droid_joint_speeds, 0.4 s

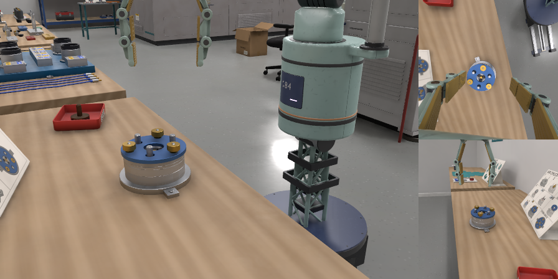R joints -28 38 89 0 51 143, 779 396 1087, 3 1 -100, -90 43 -2, 116. Torso joints 163. Camera 1084 1135 1231, -44 -82 -37, -88 48 -1

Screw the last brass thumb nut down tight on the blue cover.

[-0.01, -0.06, 0.14, 0.00, -0.08, 0.01, 0.32, 0.000]
